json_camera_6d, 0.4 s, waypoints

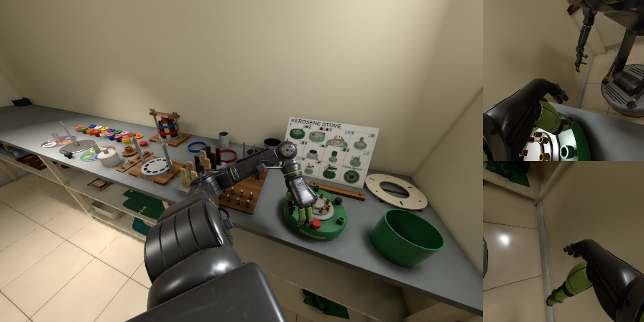R 317 933 281, -1 93 38, 88 -17 45, 96, tips 15 -12 123, 21 106 124, 4 106 125, -13 107 122, -28 104 102. L 183 188 542, 7 88 47, -34 -42 84, 38, tips 15 -21 124, 24 -73 125, 6 -74 125, -10 -40 66, -21 -39 60. Base. Head 66 35. Camera 1437, 0 -82 -57
{"right": {"position": [0.317, 0.933, 0.281], "rotation": [-0.479, -0.335, 0.811, 0.878, -0.170, 0.448], "gripper": 0.096, "thumb": [0.015, -0.012, 0.123], "index": [0.021, 0.106, 0.124], "middle": [0.004, 0.106, 0.125], "ring": [-0.013, 0.107, 0.122], "little": [-0.028, 0.104, 0.102]}, "left": {"position": [0.183, 0.188, 0.542], "rotation": [-0.939, 0.214, -0.270, -0.338, -0.419, 0.843], "gripper": 0.038, "thumb": [0.015, -0.021, 0.124], "index": [0.024, -0.073, 0.125], "middle": [0.006, -0.074, 0.125], "ring": [-0.010, -0.040, 0.066], "little": [-0.021, -0.039, 0.060]}, "base": [0.000, 0.000, 0.000], "head": [1.157, 0.610]}

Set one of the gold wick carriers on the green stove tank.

{"right": {"position": [0.317, 0.934, 0.281], "rotation": [-0.479, -0.335, 0.811, 0.878, -0.169, 0.448], "gripper": 0.096, "thumb": [0.015, -0.012, 0.123], "index": [0.021, 0.106, 0.124], "middle": [0.004, 0.106, 0.125], "ring": [-0.013, 0.107, 0.122], "little": [-0.028, 0.104, 0.102]}, "left": {"position": [0.111, 0.185, 0.545], "rotation": [-0.784, 0.361, -0.505, -0.602, -0.238, 0.763], "gripper": 0.028, "thumb": [0.015, -0.025, 0.124], "index": [0.024, -0.069, 0.125], "middle": [0.006, -0.071, 0.124], "ring": [-0.010, -0.040, 0.066], "little": [-0.021, -0.039, 0.060]}, "base": [0.000, 0.000, 0.000], "head": [1.157, 0.609]}
